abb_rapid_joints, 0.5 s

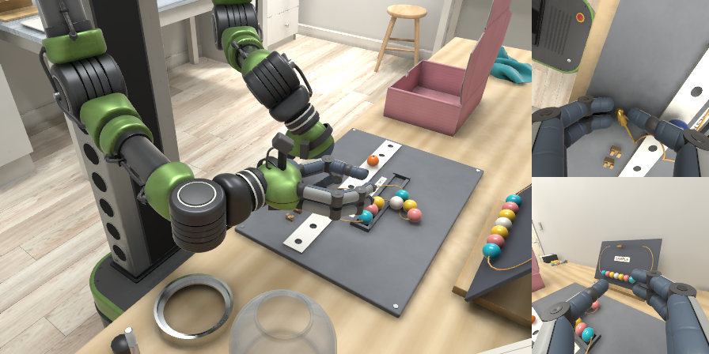R joints 14 8 78 90 -90 -4, 634 -136 150, 81 59 0, 59 -81 0, 30, tips 0 -24 146, 12 23 147, -12 23 147. L joints -39 8 91 -35 -77 -120, 484 -29 1, 1 0 -100, 94 33 1, 16, tips 0 17 129, 12 -16 131, -12 -16 130. Torso joints 648. Base. Camera 824 -615 523, -49 65 -59, 80 60 0
T_ROB_R: MoveAbsJ [14.0,7.7,78.2,89.9,-90.2,-4.0], vmax, fine, tool0;
T_ROB_R: g_MoveTo 30.2;
T_ROB_R: Set_thumb [0.0,-24.3,145.5];
T_ROB_R: Set_index [11.5,22.9,146.8];
T_ROB_R: Set_middle [-11.5,23.2,146.9];
T_ROB_L: MoveAbsJ [-39.3,7.6,90.6,-34.6,-76.9,-119.9], vmax, fine, tool0;
T_ROB_L: g_MoveTo 16.5;
T_ROB_L: Set_thumb [0.0,17.3,129.4];
T_ROB_L: Set_index [11.5,-16.2,130.6];
T_ROB_L: Set_middle [-11.5,-16.3,130.4];
Set_torso [647.9];
Set_base [0.0,0.0,0.0];

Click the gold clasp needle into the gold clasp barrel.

T_ROB_R: g_MoveTo 29.8;
T_ROB_R: Set_index [11.5,23.0,146.7];
T_ROB_R: Set_middle [-11.5,23.3,146.9];
T_ROB_L: MoveAbsJ [-39.3,7.6,90.5,-34.6,-76.9,-119.9], vmax, fine, tool0;
T_ROB_L: g_MoveTo 0.0;
T_ROB_L: Set_thumb [0.0,7.8,129.3];
T_ROB_L: Set_index [11.5,-6.8,130.6];
T_ROB_L: Set_middle [-11.5,-7.2,130.5];
Set_base [0.0,-0.1,0.0];
